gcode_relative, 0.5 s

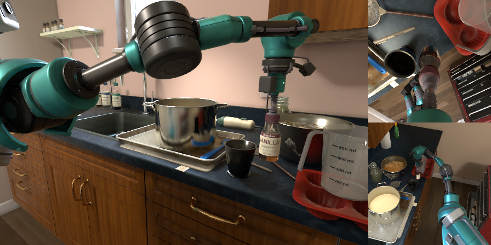R 291 -648 1099, 0 0 -100, -62 -79 0, 0. Camera -253 -617 1201, 91 33 -24, 34 -94 0

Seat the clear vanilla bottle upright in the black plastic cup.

G91 G1 X30.9 Y54.5 Z30.0
